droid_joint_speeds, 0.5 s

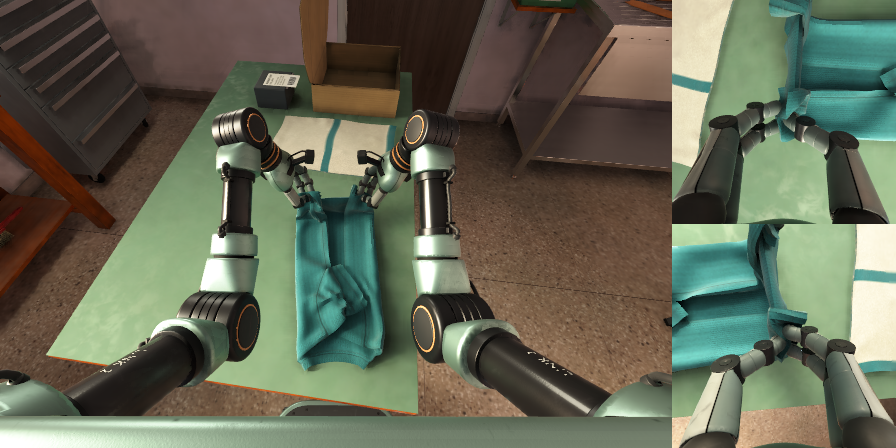R joints 32 -12 87 13 -106 13, 596 -69 93, 18 40 -90, 98 -8 16, 0, tips 0 -6 142, 12 6 144, -12 8 144. L joints 32 -12 87 13 -106 12, 595 71 95, 17 -40 -90, -99 -6 -16, 0, tips 0 7 142, 12 -10 145, -12 -9 144. Torso joints 663. Base. Head 0 54. Camera 128 0 634, 58 0 -81, 0 -100 0

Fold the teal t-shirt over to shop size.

[0.01, 0.00, 0.00, 0.00, -0.01, 0.01, 1.00, 0.000, 0.000, 0.000, 0.000, 0.000, 0.000, 0.000, 0.000, 0.000, 0.01, 0.00, 0.00, 0.00, -0.01, 0.00, 1.00, 0.000, 0.000, 0.000, 0.000, 0.000, 0.000, 0.000, 0.000, 0.000, 0.057, 0.000, 0.000, 0.000, 0.00, 0.00]
